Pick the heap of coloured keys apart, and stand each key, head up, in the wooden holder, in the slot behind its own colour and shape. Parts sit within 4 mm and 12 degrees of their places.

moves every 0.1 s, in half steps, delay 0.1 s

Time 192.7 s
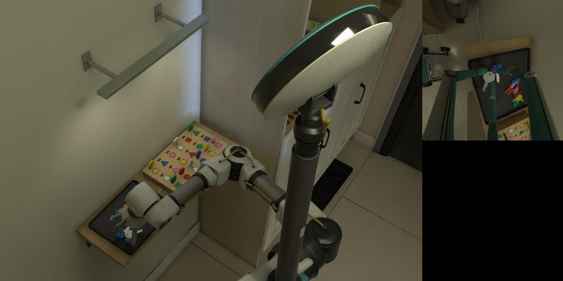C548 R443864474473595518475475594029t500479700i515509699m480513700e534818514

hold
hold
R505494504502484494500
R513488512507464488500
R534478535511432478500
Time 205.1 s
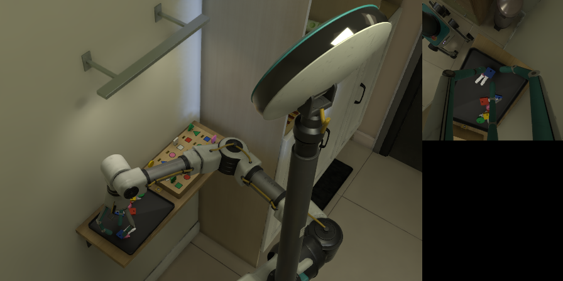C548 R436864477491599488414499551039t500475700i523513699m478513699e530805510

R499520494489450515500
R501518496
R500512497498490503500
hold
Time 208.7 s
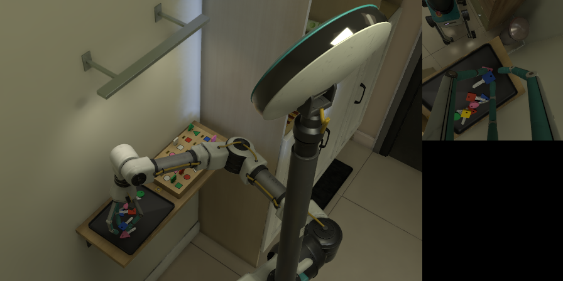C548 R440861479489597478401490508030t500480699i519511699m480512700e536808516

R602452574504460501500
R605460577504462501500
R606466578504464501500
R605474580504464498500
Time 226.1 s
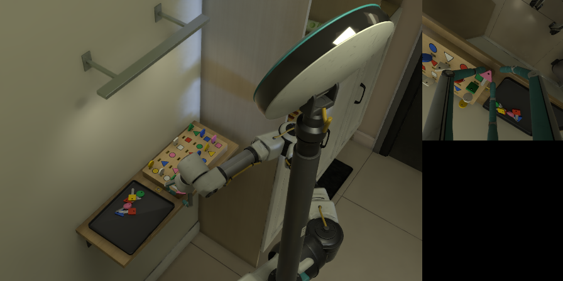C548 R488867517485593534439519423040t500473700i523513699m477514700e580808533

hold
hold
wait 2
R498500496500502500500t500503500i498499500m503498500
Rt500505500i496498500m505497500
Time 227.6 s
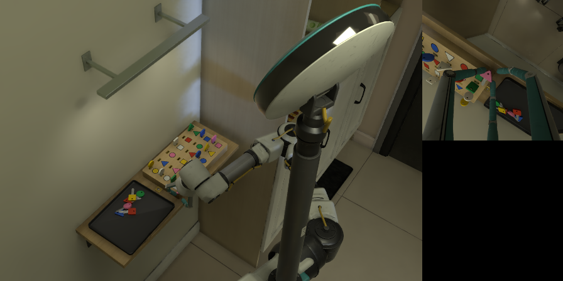C548 R488868517484591537438520424031t500476699i516509699m480512700e579809533

R508452496
R515418493499504502500
R514402501498522513500
R509404514493546530500
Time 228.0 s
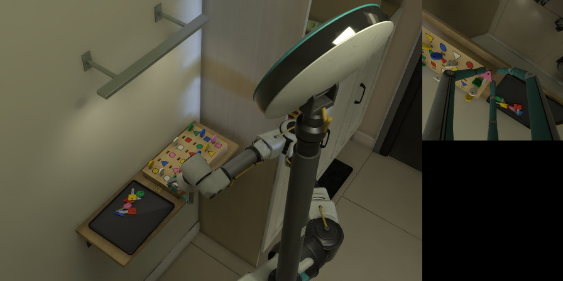C548 R489857517483591537435518426031t500476699i516509699m480513700e581804533

R500424527486570547500
R492442538479588562500e554508505
R485460544474598570500
R481470550468602574500
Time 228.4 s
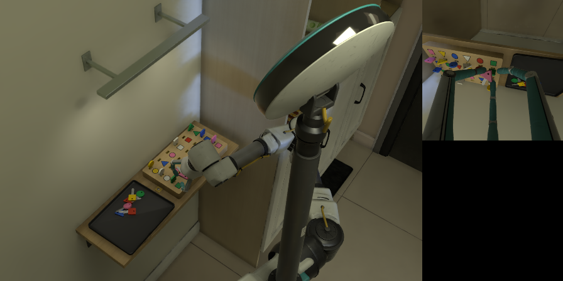C548 R488847522474589538410492456031t500476699i516509699m480513700e586803533

R476480557463602574500
R472488562459600576500
R471496563454596576500
R469504562452594576500
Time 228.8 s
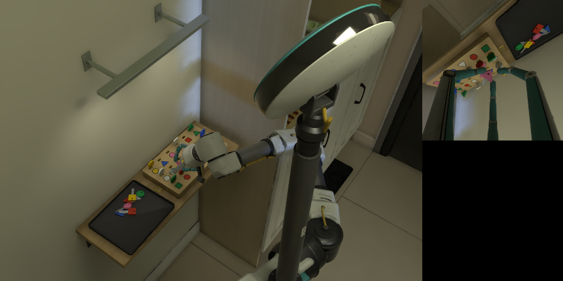C548 R483843532459583539415450518031t500476699i516509699m480513700e593810533

R469510562444590576500e543570492
R469516559442588576500e543574489
R473522554436586577500e541578485
R476526547434582576500e539586481
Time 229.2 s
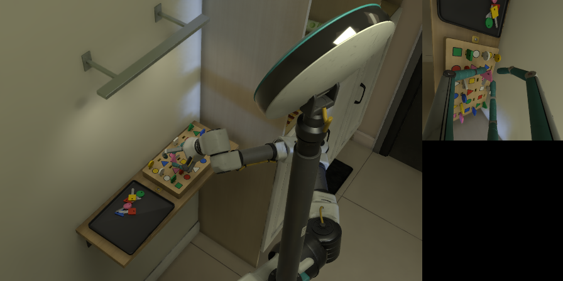C548 R477845543445574539466438571031t500476699i516509699m480513700e599821533

R479530539430578575500e539590477
R485532531430572572500e540588472
R490534520445552554500
R496532509465532534500
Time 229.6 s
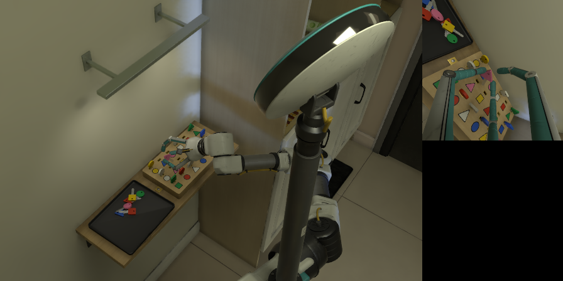C548 R473850550433564538525471592031t500476699i516509699m480513700e605836529

R496522502485516517500
R498514499
R498506496
hold
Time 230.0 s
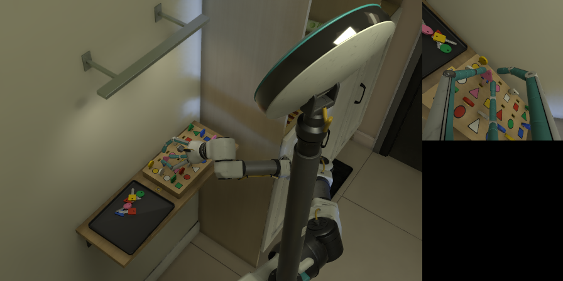C548 R472854551430560539537484592031t500476699i516509699m480513700e607843527

hold
hold
R500498497
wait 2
R501498498494500501500t500504499i499500500m503496499
R501498498490498503500m503495499
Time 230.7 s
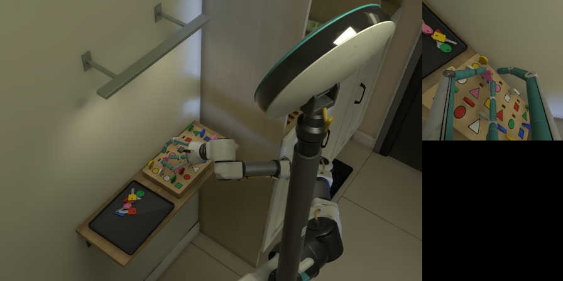C548 R472854551430560539537484592031t500476699i516509699m480513700e607843526

R503506500490498503500
R501512498
R500512497
hold
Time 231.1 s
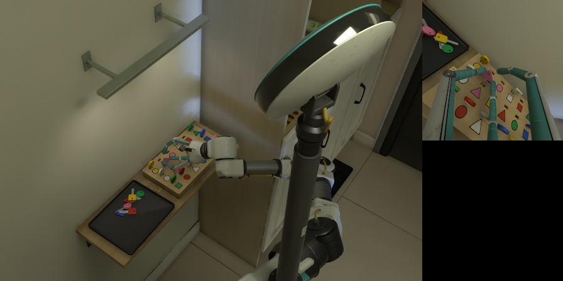C548 R472856551429561535536488593030t500477699i515509699m480512700e609843526

hold
hold
R501498496500498497500
R502500497495496496500
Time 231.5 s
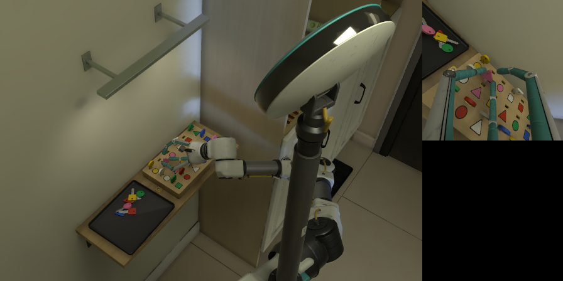C548 R472856551429561535536488593030t500477699i515509699m480512700e609844526

R506498499486492492500
R508498503475486489500
R511498508467484491500
R512500511464482496500
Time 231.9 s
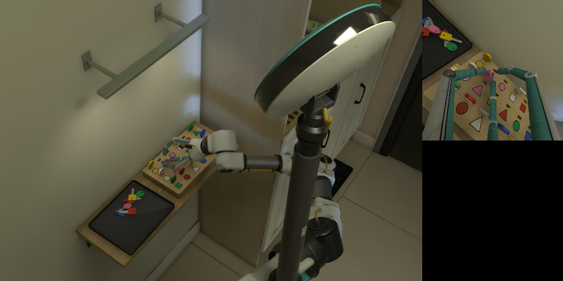C548 R473857551431567526531495595030t500477699i515509699m481513700e609841527

R513504512462486504500
R512506514466490510500
R511512513471492509500
R506514509478492503500
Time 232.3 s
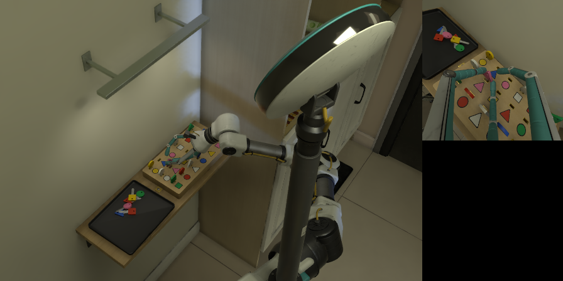C548 R475859552428569506523516596030t500477699i515509699m481513700e612838527

R500512503486492499500
R498510499
hold
hold
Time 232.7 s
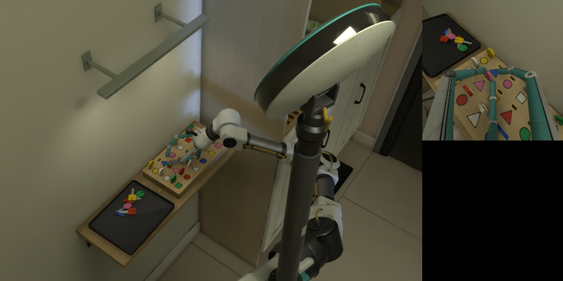C548 R476861553428569497519524595030t500477699i515509699m481513700e612838527

hold
hold
Rt500502500m501498500
R500494497t500500501m500500501
R501490498t500499500i501501500m499500500
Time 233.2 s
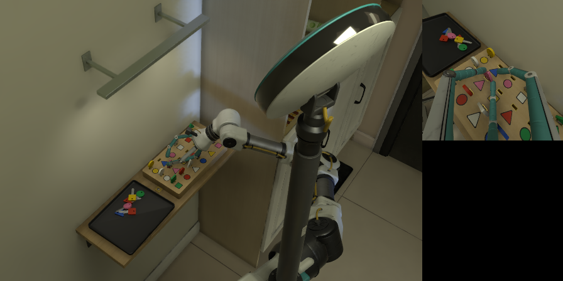C548 R476861553428569497519524595031t500476700i515509699m480513700e612838527

R503484500501500498500t500498499i502501500m498501499e502486504
R504468501504496498500t500498499i503502500m498501499
R504454501512486497500t500497500i503502500m497501500
R495452489535460489500i505503500m497501500
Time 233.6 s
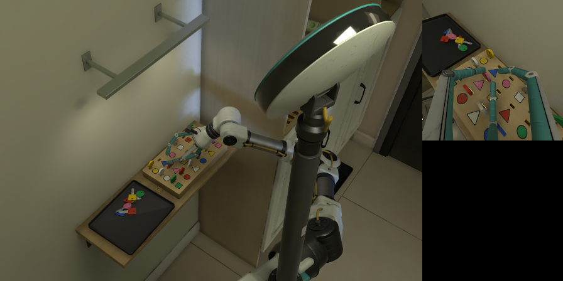C548 R476858553428570497518523596036t500474699i518511699m478514700e612836528

R486458475560430482500t500501500i504502500m499500499
R474468458575408478500t500501500m500499499
R467476446579396476500t500501500m501499500
R461484434577390477500
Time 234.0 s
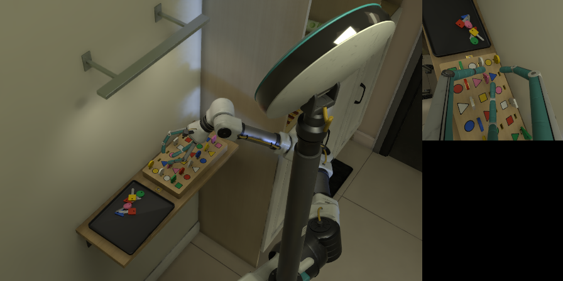C548 R475853549437577495479490597040t500474699i522513699m477514699e604831531

R456490425573384479500
R450496419567382480500e405462505
R447500414561378481500e401462499
R447504409556376481500e398462494
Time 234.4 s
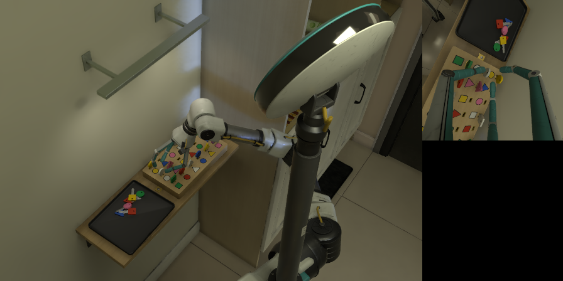C548 R468852537452587492423463552040t500474699i522513699m477514700e589824532

R446508408550374482500e395466488
R446512408546372484500e394468482
R446516408541370485500
R446518411535368486500
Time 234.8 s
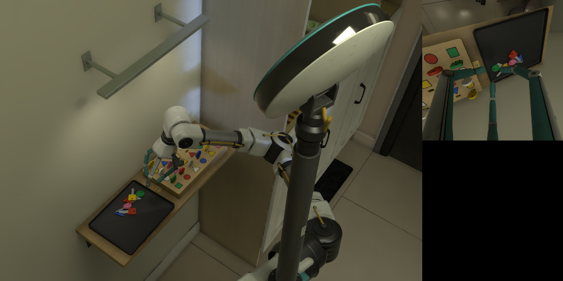C548 R460854522469594489409467475040t500474699i522513699m477514700e571818531

R448518415528366486500
R452520420522364487500
R456520428517364487500
R463522436510364490500e411480452
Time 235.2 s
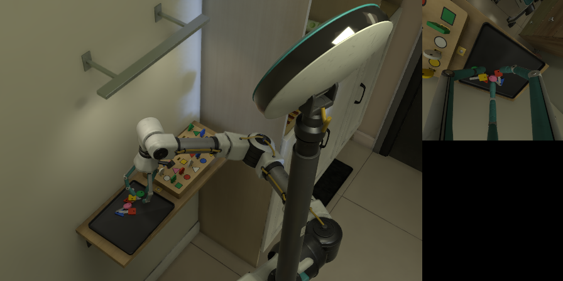C548 R452858508487598487453482414040t500474699i522513699m477514700e552814525

R466522445504364491500e421462452
R472520457499364492500e427450451
R478520469496372492500e432454450
R487518481496406495500
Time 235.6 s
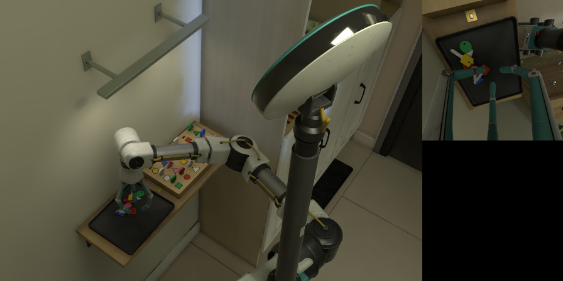C548 R448863498506599485536484408040t500474699i522513699m477514700e534807514

R494518488497448498500
R499512494
R501508498
hold
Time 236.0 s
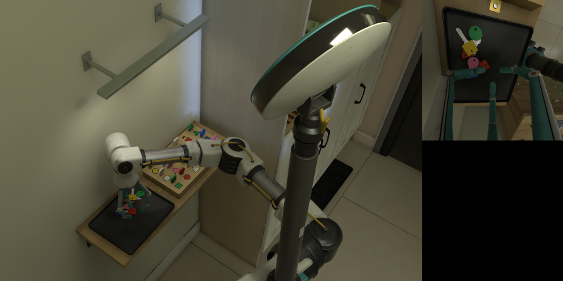C548 R447866497510598486556482419040t500474699i522513699m477514700e531806512

hold
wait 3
R499506494500498500500
R499512494
R499518494
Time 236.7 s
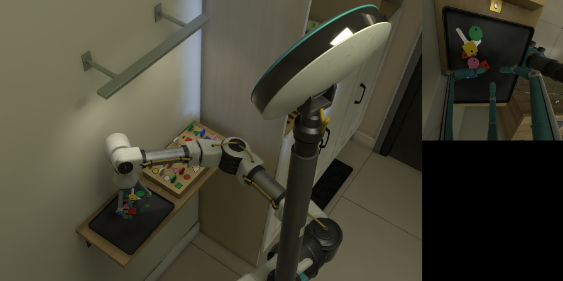C548 R447866498510598486556482419040t500474699i522513699m477514700e531806512

R499520494
R501516496
R501510496
R502504497
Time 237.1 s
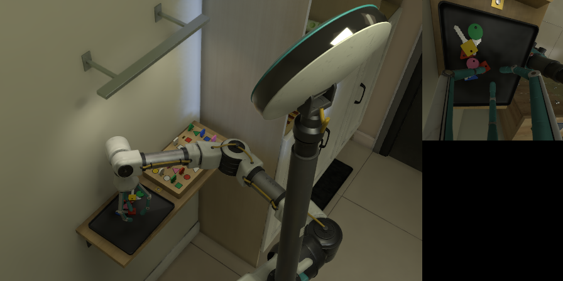C548 R447870497510598486557482420039t500474699i522513699m477514700e531809512

R506504495
R513502492
R518502489
R522502487t500498501
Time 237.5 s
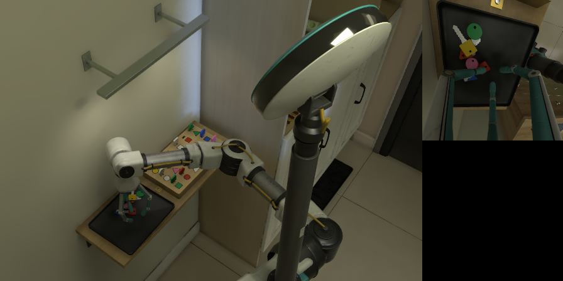C548 R448870497510599486557483419039t500475699i522513699m477514700e532809513

R522502487
R522502487t500498501
R522502487
R518502489
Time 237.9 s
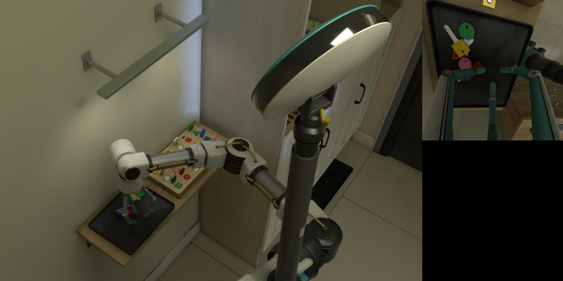C548 R452870495510599486557483419040t500474700i522513699m477514700e536810515

R512500491
R506494495t500501500
R502490497
R501486498
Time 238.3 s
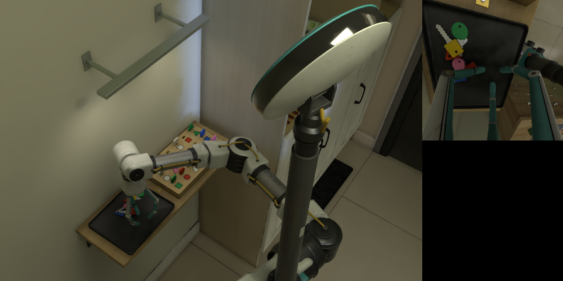C548 R454870494510598486557482420040t500473700i522513699m477514700e537810516

R500484497
R500484497e497486498
R500486497
R500488497
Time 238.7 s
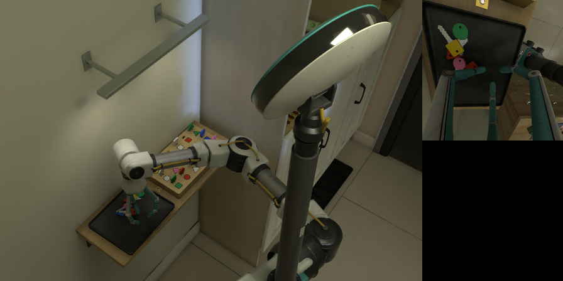C548 R454868494510598485557482420040t500474700i522513699m477514700e537809516

hold
hold
hold
hold
R500486500503500502500
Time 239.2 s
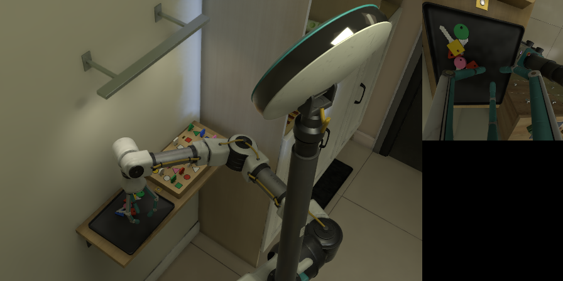C548 R454867494510598485557482420040t500474700i522513699m477514700e537807516

R495478506508500503500
R487478528515500506500
R478490543521500508500
R479506542521500508500
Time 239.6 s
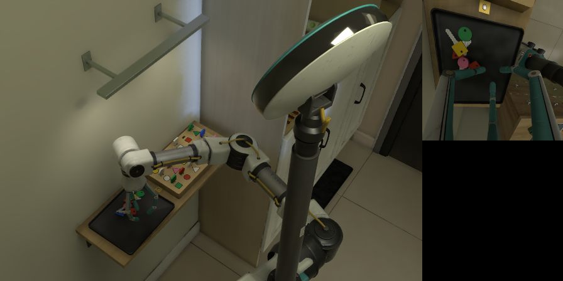C548 R453865496509599489557486419040t500474700i522513699m477514700e537806516

R485516527518500506500
R493516510
R497510500506500502500
hold
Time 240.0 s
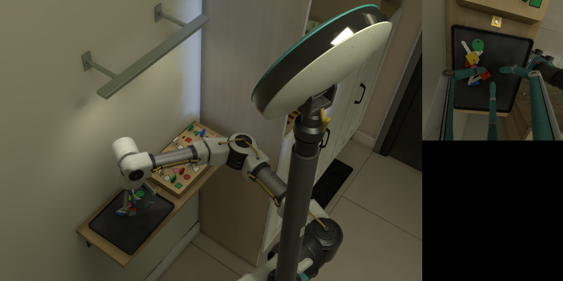C548 R450867503505600500557497418040t500474700i522513699m477514700e537806516

R501502498
hold
hold
hold
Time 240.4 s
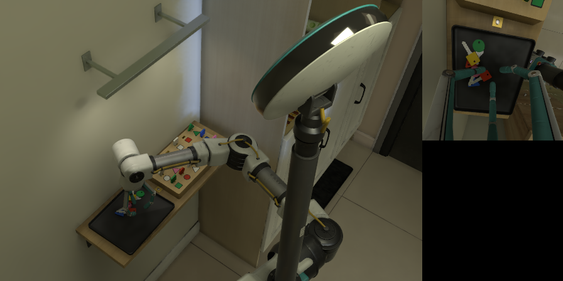C548 R450868503505600501557498418040t500474700i522513699m477514700e537806516

R501506496500504493500
R499514494501508486500
R499522494
R498524493
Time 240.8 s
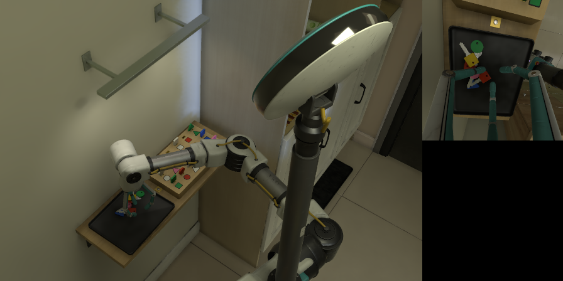C548 R450869503509600500555495417040t500474700i522513699m477514700e535806515

R498518496
R492510497
hold
R491500496
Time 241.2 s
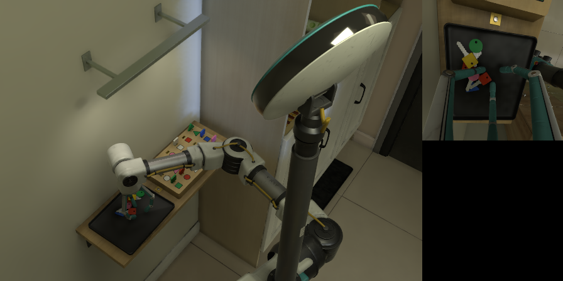C548 R449872502511599500554494416040t500474700i522513699m477514700e533808513

hold
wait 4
R500500497t500500499
R500502497501502498500t500504500i499499501m503498500
R498502496t500509500i494496501m507495500
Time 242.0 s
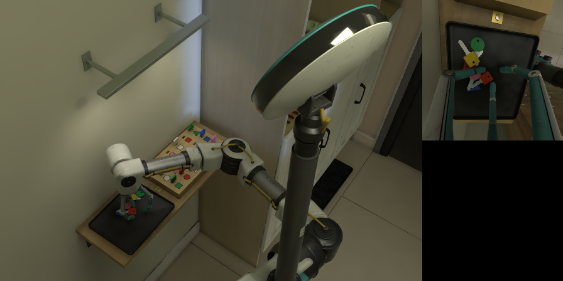C548 R448872502511599500554494416039t500474700i522513699m477514700e532808512

Rt500511500i490494500m510494500
R498500499500500500500t500502499i497498499m503498499
hold
Rm501497499
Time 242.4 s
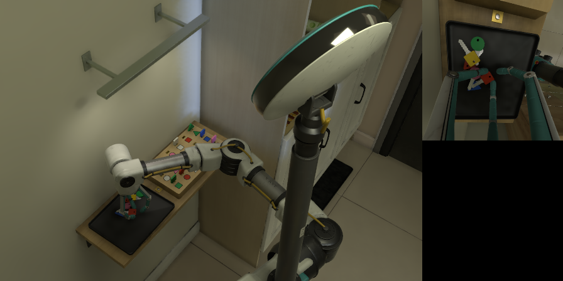C548 R448872502511599500554494416027t500480700i515509699m482512700e531808512

hold
R502496494502500501500
R502494491500500503500
R503494485499500504500
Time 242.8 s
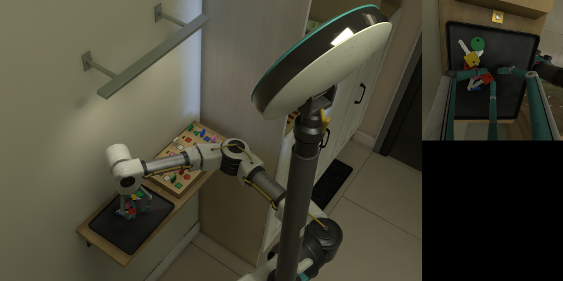C548 R448873502511599500554494416029t500479699i517510699m482512699e532808512

R505496479499500504500
R506498475501500506500e513498509
R507498473501500506500
R506498475501500506500
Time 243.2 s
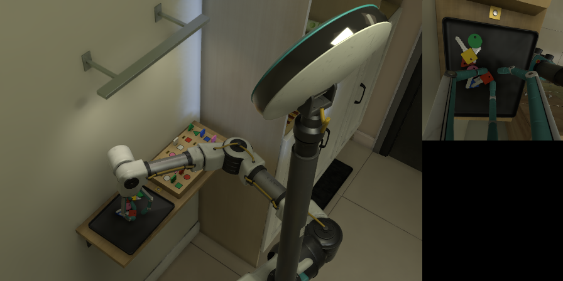C548 R449872500508600500554496416029t500479699i517510699m481511700e533808514

R507498478498500506500t500501500m501499499
R503498485499500504500t500501500m500499500
R503498492t500499500m499500500
Ri501501500m499501500
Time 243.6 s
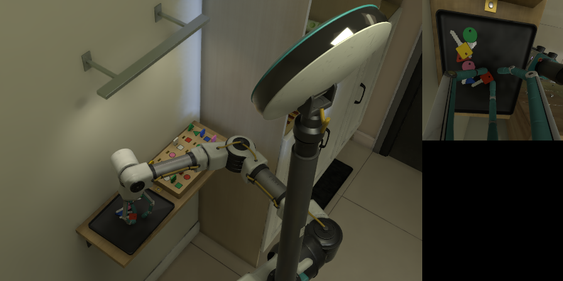C548 R449872496505600500554498416030t500479699i517510699m481511699e536808515

R502502497i499499501m500499500
R500502497i497498501m500499500
R498502496t500499500
Rt500500501i499499499m501499499
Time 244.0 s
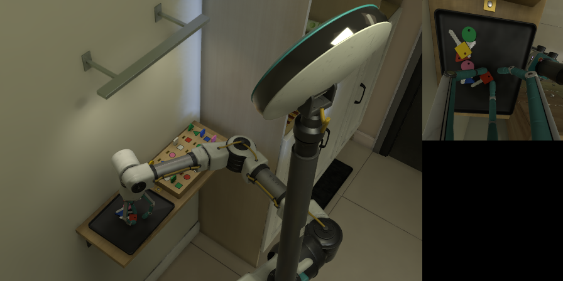C548 R450873496505600500554498416029t500478699i516509700m480511700e536808516

Rt500502500i499499499m503498499
hold
Ri499500500
R500496497
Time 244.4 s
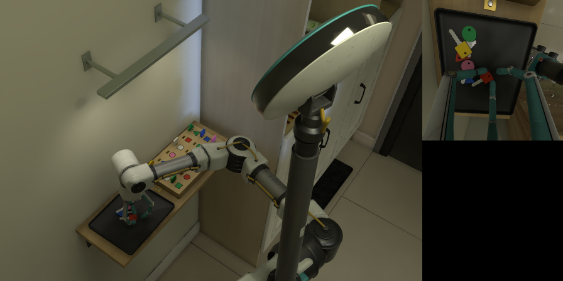C548 R449873496504600500554498416027t500478699i515508699m482511699e536808515

R501492498
R501484498
R501476498
R500468497
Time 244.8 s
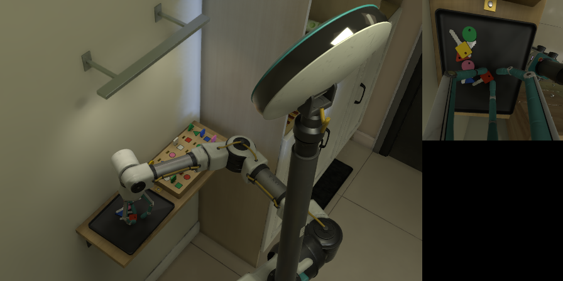C548 R450872496505600500554498416027t500478699i514508699m482511699e536808515

R500466497
R498470496t500501500
R500476497i499499500m501500500
Rt500504501m503499501
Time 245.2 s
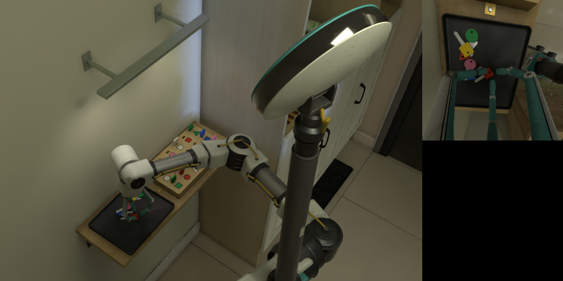C548 R449867496504600500554498416025t500480699i514508699m483510699e536806515

Ri499499501
Rt500505500m503498501
Ri498499500m502499500
R500492497t500500499i500500499m500500499
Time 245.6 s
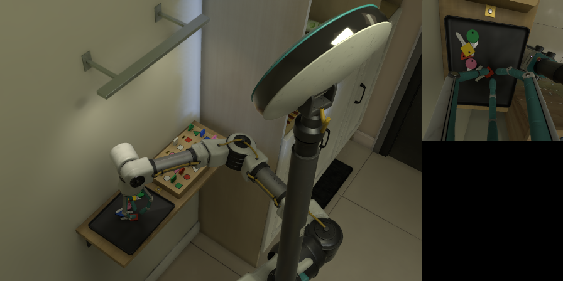C548 R450865496505600500554498416019t500484700i513507700m486508700e535805515

R500486497t500494500i505503500m495503500
R500484497t500490500i509506500m492505500
Rt500491500i509505500m492504500
R501494496
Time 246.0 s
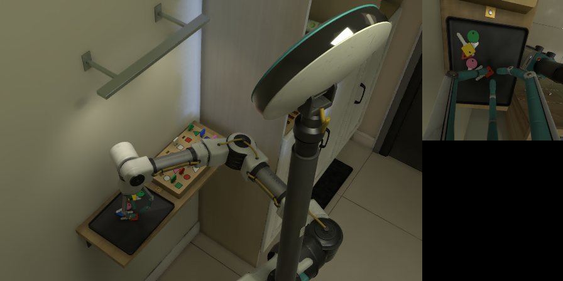C548 R449864496505600500554498416032t500477700i519511699m481512699e535804515

Ri502501500m498501500
hold
hold
R501500498500494500500
R502506501500488500500
